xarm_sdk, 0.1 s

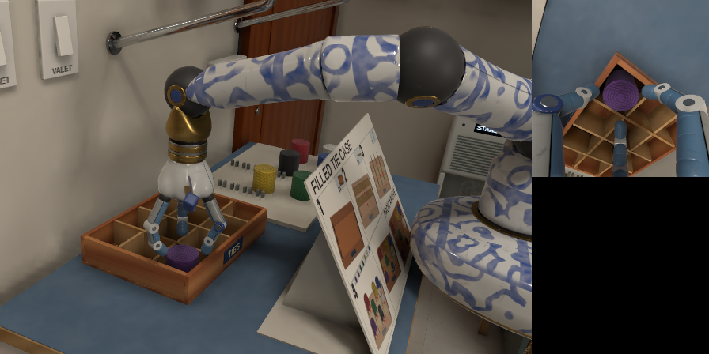R 573 268 906, 0 0 -100, 100 7 0, 63, tips 0 -40 146, 34 20 146, -34 19 146. Base. Camera 213 905 1337, 31 -87 -39, -92 -37 10
arm.set_servo_cartesian([572.7, 268.5, 906.4, 180.0, 0.0, 94.0])
arm.set_gripper_position(374)
arm.move_thumb(0.0, -39.6, 146.5)
arm.move_index(34.1, 20.1, 146.1)
arm.move_middle(-33.6, 19.3, 146.1)
base.move(0.0, 0.0, 0.0)

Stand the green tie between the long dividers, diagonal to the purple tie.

arm.set_servo_cartesian([566.9, 235.9, 921.0, 180.1, 0.1, 94.0])
arm.set_gripper_position(410)
arm.move_thumb(0.0, -43.0, 147.0)
arm.move_index(37.0, 21.0, 147.1)
arm.move_middle(-36.5, 21.3, 147.1)
base.move(0.0, 0.2, 0.0)
